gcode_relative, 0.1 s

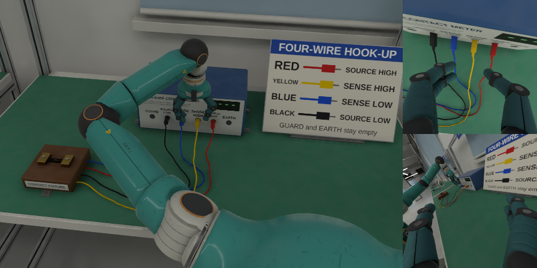R 457 -238 179, 40 91 -9, 84 -41 -37, 126, tips 0 -75 146, 12 74 147, -12 74 147. L 572 345 117, 21 4 -98, 23 -97 1, 50, tips 0 34 146, 12 -33 147, -12 -33 147. Base. Camera -344 114 768, 78 18 -60, 24 -97 2

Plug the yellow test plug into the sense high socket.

T2 G91 G1 X-11.9 Y0.6 Z7.6 A0.7 B-2.4 C-1.4 S50.3
